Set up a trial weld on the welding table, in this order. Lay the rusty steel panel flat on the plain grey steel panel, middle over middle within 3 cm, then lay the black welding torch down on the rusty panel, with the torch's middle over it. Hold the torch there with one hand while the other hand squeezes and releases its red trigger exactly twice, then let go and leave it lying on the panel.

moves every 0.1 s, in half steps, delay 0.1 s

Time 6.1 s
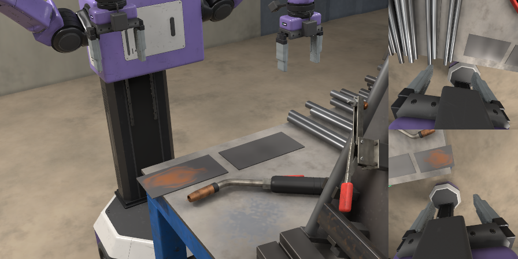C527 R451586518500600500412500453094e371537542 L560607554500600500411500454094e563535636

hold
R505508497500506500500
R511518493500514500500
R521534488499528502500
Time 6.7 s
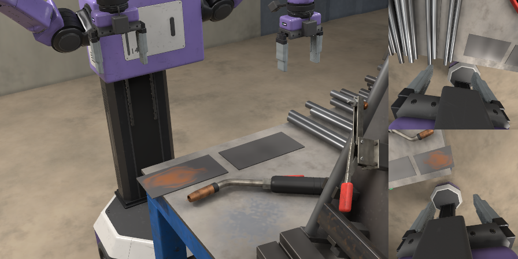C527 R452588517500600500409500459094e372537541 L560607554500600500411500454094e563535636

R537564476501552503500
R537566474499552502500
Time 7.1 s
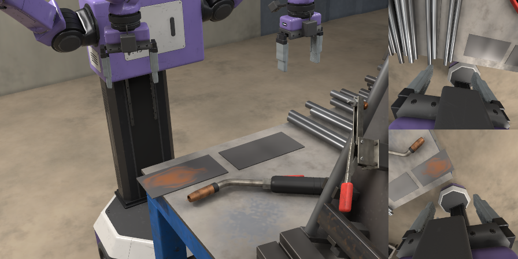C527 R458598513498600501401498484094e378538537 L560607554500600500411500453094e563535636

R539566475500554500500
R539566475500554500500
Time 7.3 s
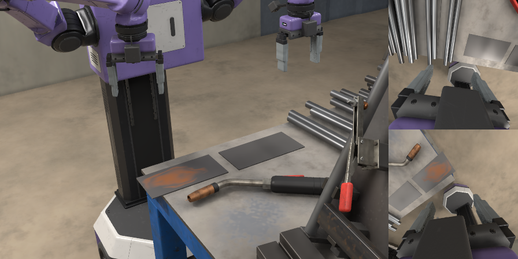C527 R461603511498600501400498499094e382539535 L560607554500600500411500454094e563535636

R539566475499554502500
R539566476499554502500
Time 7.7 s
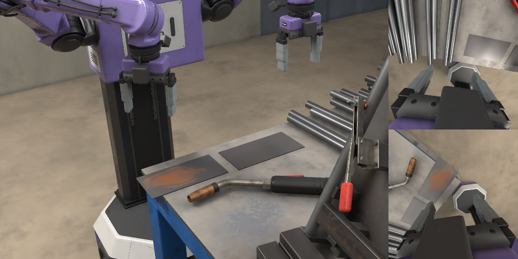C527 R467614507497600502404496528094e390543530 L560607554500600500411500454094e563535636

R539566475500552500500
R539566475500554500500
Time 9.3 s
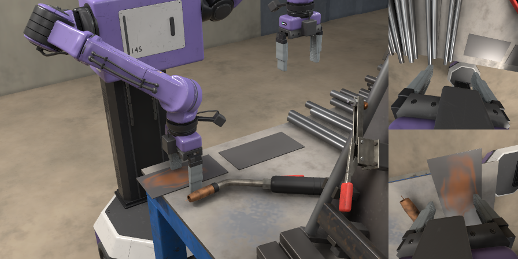C527 R484652496498600504454495588094e413564521 L560607554500600500411500454094e563534636

R493506517
R486502531e489484503
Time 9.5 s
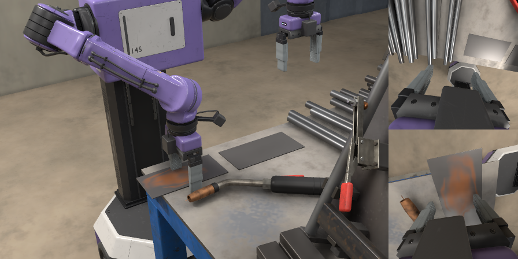C527 R484652496498600504454496588094e413563521 L560607554500600500411500454094e563535636

R475500553
R467500567
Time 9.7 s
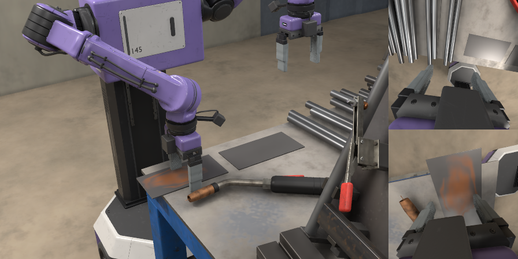C527 R483652497498600503454496589094e412563521 L560607554500600500411500453094e563535636

R460500574
R460502574
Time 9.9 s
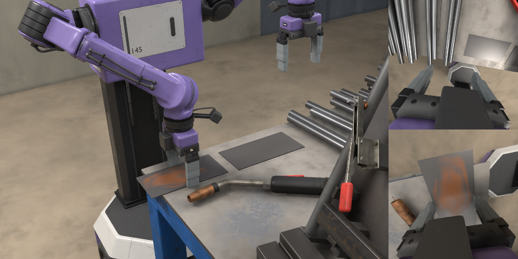C527 R481652502498600503454496589094e410560521 L560607554500600500411500453094e563534636

R462502568
R468502557
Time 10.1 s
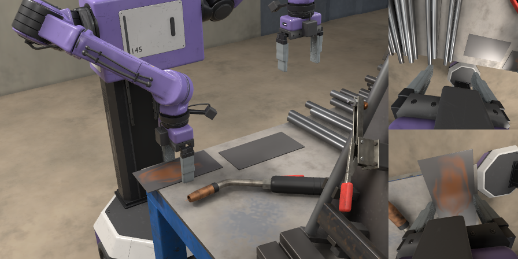C527 R478652507498600504453496588094e406559521 L560607554500600500411500453094e563534636

R477502541
R487500523502500501500
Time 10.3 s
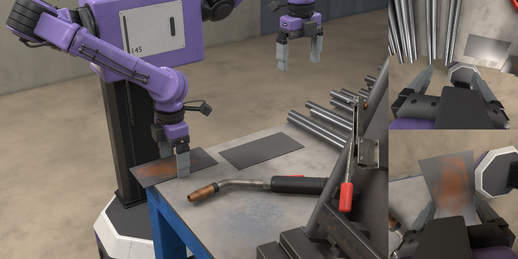C527 R476652512498600504453496588094e404557522 L560607554500600500411500454094e563534636

R495488509497500497500
R499476504487500494500
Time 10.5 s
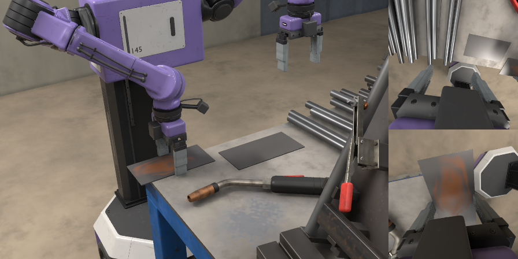C527 R474652514498600504453496588094e402557522 L560607554500600500411500454094e563534636

R496472507474500488500
R491476514465500483500
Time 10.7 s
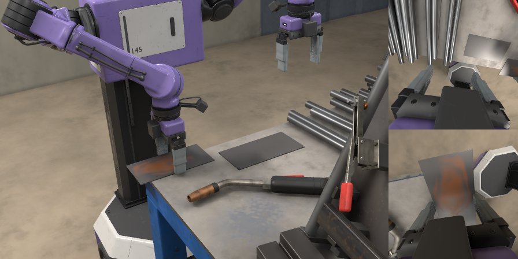C527 R474651515499600502453498588094e401556522 L560607554500600500411500454094e563534636

R487484521460500479500
R486490525457500476500
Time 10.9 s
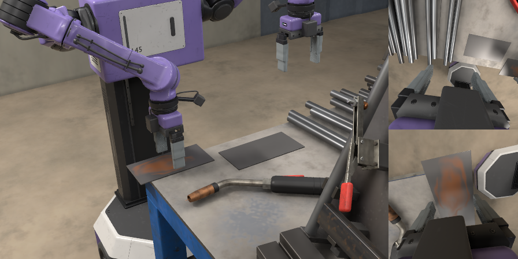C527 R474649515503600493454507588094e399553524 L560607554500600500411500454094e563534636

R485494527457500476500
R488498526457500476500
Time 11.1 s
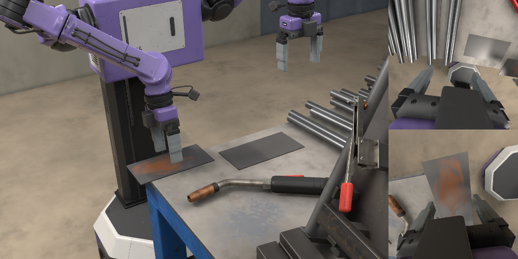C527 R473648517509598482455520587094e396550525 L560607554500600500411500454094e563534636

R492502520457498476500
R493506515457498476500
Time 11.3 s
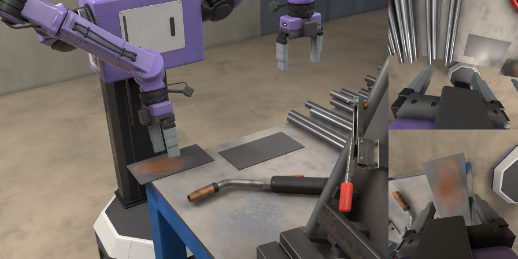C527 R471648519515594470456534583094e395547527 L560607554500600500411500454094e563534636

R495512509455500476500
R498514506455500476500
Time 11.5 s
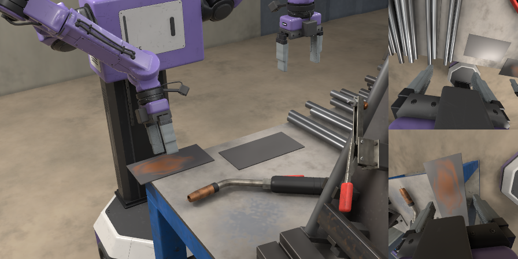C527 R471648521521589459458546578094e396546527 L560607554500600500411500453094e563534636

R501516504455500476500
R501516504455500476500
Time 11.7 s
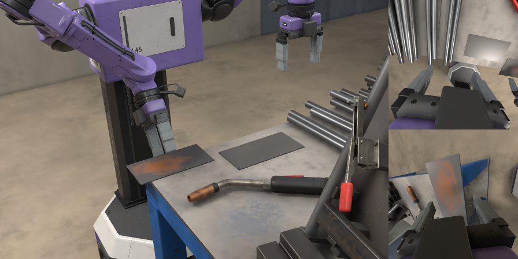C527 R470649521526582449462558572094e400546527 L560607554500600500411500453094e563534636

R501514504456498474500
R501512504458498474500
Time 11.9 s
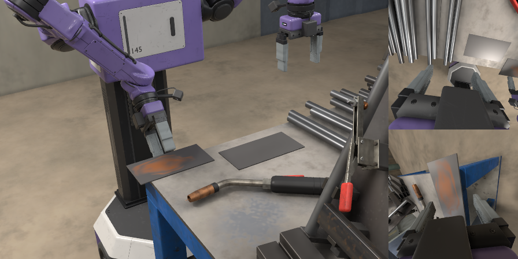C527 R470650521531573439466568564094e406547527 L560607554500600500411500454094e563534636

R503508505471498480500e555544490
R503504505e496560472
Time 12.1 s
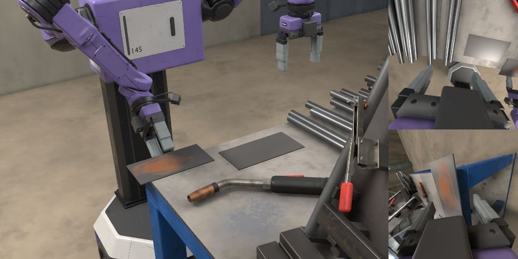C527 R470652521536563431470578556094e414549527 L560607554500600500411500454094e563534636

Re440574456
Re417580455
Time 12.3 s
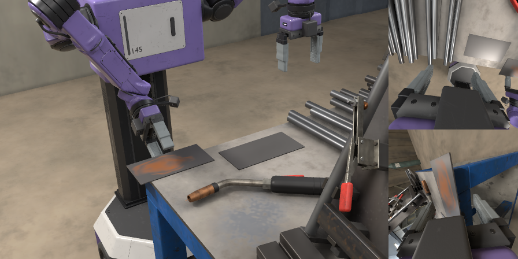C527 R471652522539557427474582550094e416553525 L560607554500600500411500454094e563534636

Re411586462
Re411590470
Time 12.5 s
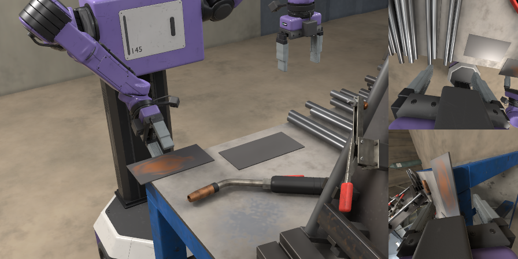C527 R470652522539556427474583550094e410559522 L560607554500600500411500454094e563534636

R500500500e414598480
Re418596487
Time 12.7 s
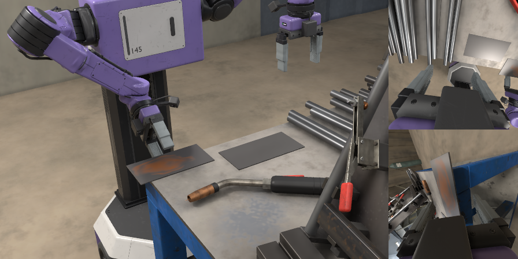C527 R470652522539556427474583550094e403566519 L560607554500600500411500454094e563534636

Re423598497
Re428596503 Le497504501
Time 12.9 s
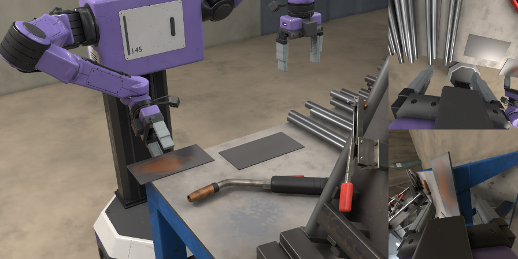C527 R471652522539556427474583550094e396574518 L560607554500600500411500454094e563534636

Re431598512
Re436592518
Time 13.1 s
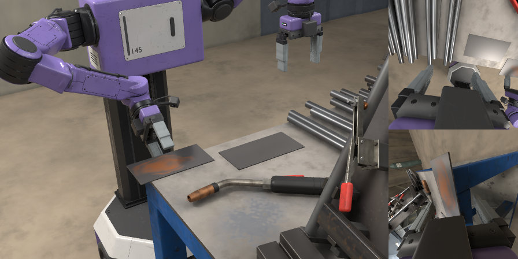C527 R471652522539556427474583550094e391581518 L560607554500600500411500453094e563535636

R499500497498500499460e443588522
R499502497489500495460e462574520
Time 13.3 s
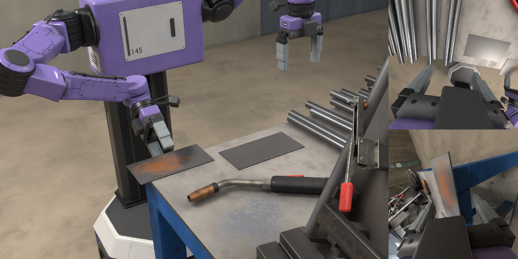C527 R471652522539556427474583550094e385589519 L560607554500600500411500453094e562535636

R499504497476500488460
R501504498464500480481
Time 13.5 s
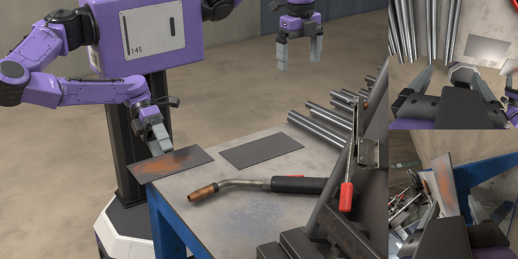C527 R470652522539556426474583549055e382595520 L560607554500600500411500454094e562534636

R501504498457500476500
R503502499455500476500e530540503
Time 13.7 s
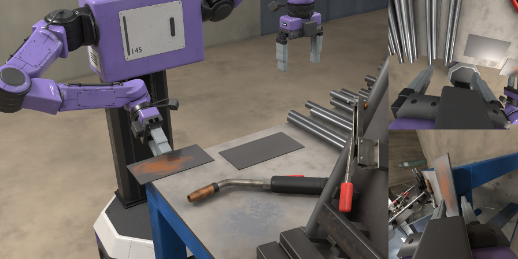C527 R470653522541548422478588542036e382599521 L560607554500600500411500454094e562535636

R503498497455500476500
R503498497457500476500
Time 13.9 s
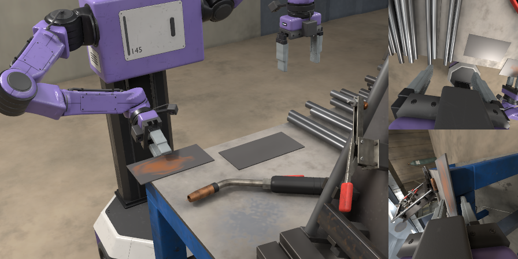C527 R470653521543535417484594531036e384601521 L560607554500600500411500454094e562535636

R503496497457500476500
R503496499462500480500
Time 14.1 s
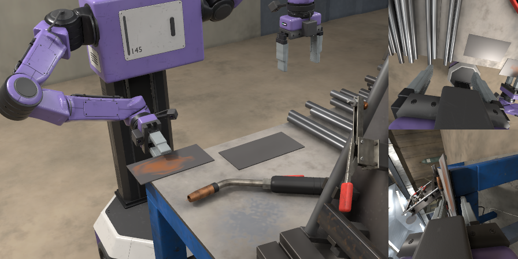C527 R471653521545522414490598519036e386605522 L560607554500600500411500454094e562534636

R502496501471498485500
R500498500480500490500
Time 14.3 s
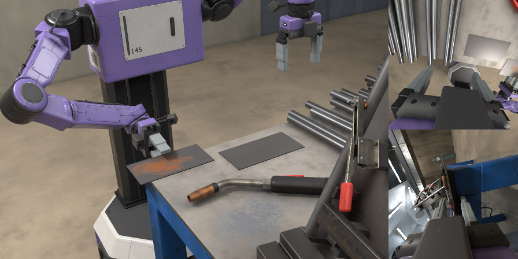C527 R471652521546509412496600508036e388608522 L560607554500600500411500454094e562534636

hold
hold
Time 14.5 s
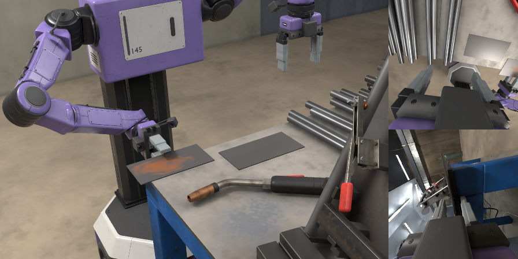C527 R471652521547502412499600502036e389610523 L560607554500600500411500454094e562534636

hold
hold
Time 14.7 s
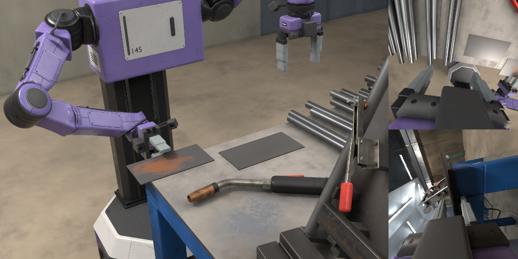C527 R471652521546500411500600500036e389611523 L560607554500600500411500454094e562534636

R500500500500498500464
hold
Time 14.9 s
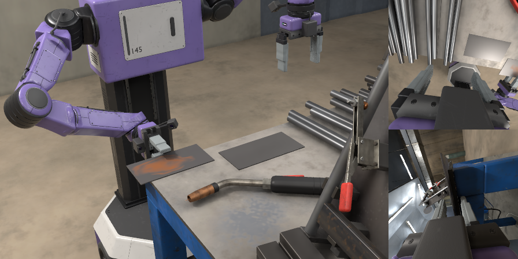C527 R471652521546500411500600500036e389611523 L560607554500600500411500453094e562534636

hold
R500498500
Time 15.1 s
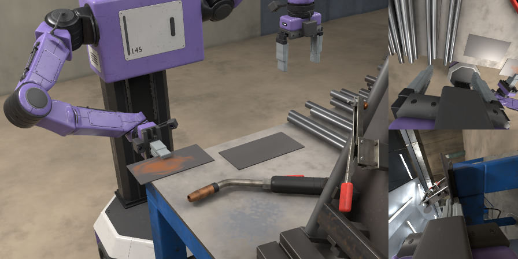C527 R471652521547500412500600500002e389610523 L560607554500600500411500453094e562534636

hold
hold
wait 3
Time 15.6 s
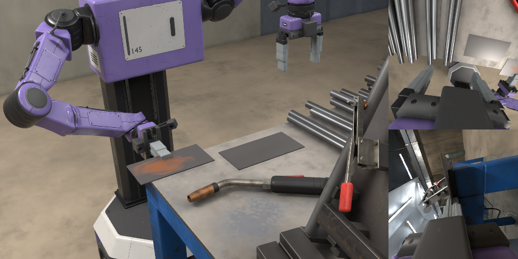C527 R471652521547500412500600500003e389610523 L560607554500600500411500454094e562534636

R500496500
hold
hold
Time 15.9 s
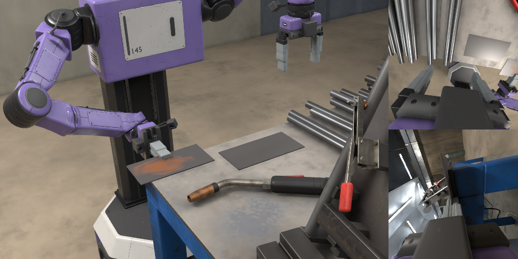C527 R471652521547500412500600500003e389610523 L560607554500600500411500454094e562534636

hold
R502476501506502502500
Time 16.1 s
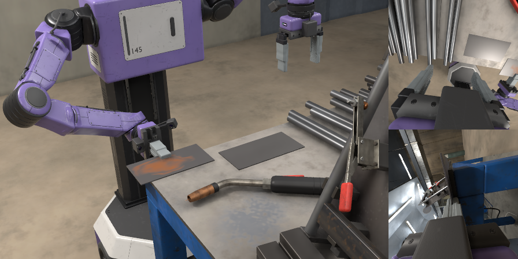C527 R471652521547500412500600500003e389610523 L560607554500600500411500454094e562534636

R510456501513502506500
R538442506520500510500
